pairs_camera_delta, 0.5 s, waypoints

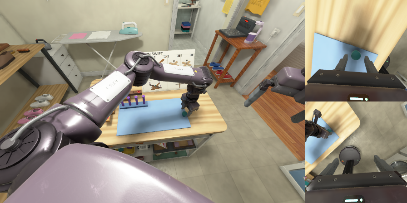R 355 25 322, 0 63 77, 88 37 -30, 110. L 214 63 697, 0 63 77, 37 72 -59, 52. Base. Head 28 51. Camera 642, 0 -63 -78

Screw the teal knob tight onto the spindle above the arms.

R: position x=+0 y=+0 z=+0 | L: position x=+1 y=+19 z=+24 | base forward=+0 left=+0 turn_left=+0.0
